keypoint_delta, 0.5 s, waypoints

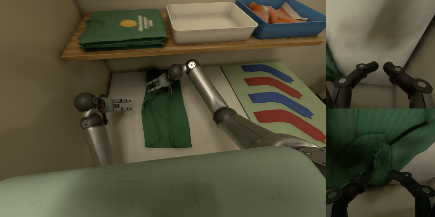R -17 585 544, -35 84 41, -88 -14 -46, 27, tips 0 -23 145, 23 103 129, 0 21 146, -23 101 130. L -292 561 349, -1 89 47, -99 4 -10, 7, tips 0 13 145, 23 -101 130, 0 -11 146, -23 -99 132. Base. Head -6 59. Camera 1412, 0 86 52, 100 0 0

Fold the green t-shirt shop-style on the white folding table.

R500485525496499498504501502t500500500i500499501m500500500r500501499 L500499500495501500504501501t500500500i500498499m500500500r500497497
